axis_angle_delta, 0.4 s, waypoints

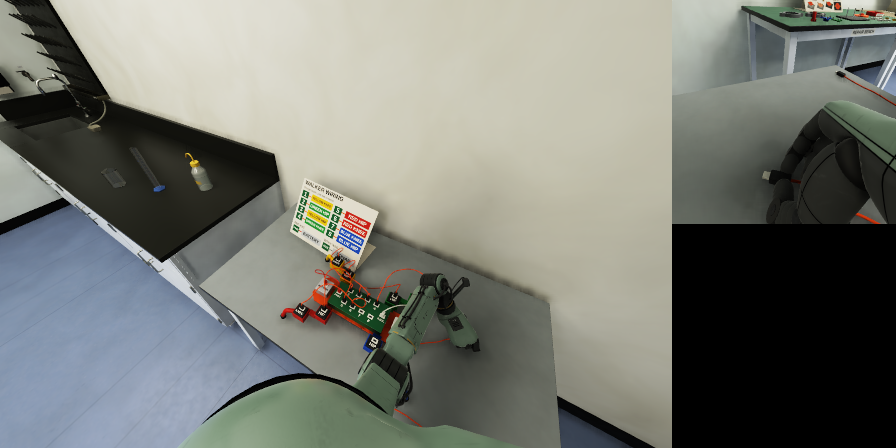R 192 -585 20, -9 -48 -87, -97 22 -3, 0, tips 22 41 128, 25 68 130, 8 52 83, -14 49 74. Base. Head -24 44. Camera 106 -34 869, 66 -29 -69, -40 -92 0

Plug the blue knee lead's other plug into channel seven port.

position: 0.8 1.8 6.0; rotation: 0.63 -0.14 0.77 20.3; gripper: 0.0; thumb: 0.1 0.4 -0.2; index: 0.1 -0.6 -0.3; middle: 0.0 0.0 -0.5; ring: 0.0 0.2 -0.5
base: 0.0 0.0 0.0
head: 0.6 0.0
